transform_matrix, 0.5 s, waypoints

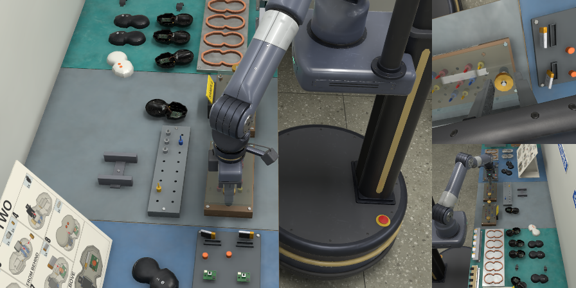R 333 544 875, 0 0 -100, -6 100 0, 34. Base. Camera 318 1344 1902, 4 -67 -74, -100 -6 0
matrix: -0.998 -0.057 0.002 0.333 -0.057 0.998 0.004 0.544 -0.002 0.004 -1.000 0.875; gripper: 0.034
base: 0.000 0.000 0.000

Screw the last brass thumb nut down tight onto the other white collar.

matrix: -0.749 -0.663 -0.001 0.332 -0.663 0.749 0.004 0.544 -0.002 0.003 -1.000 0.875; gripper: 0.002
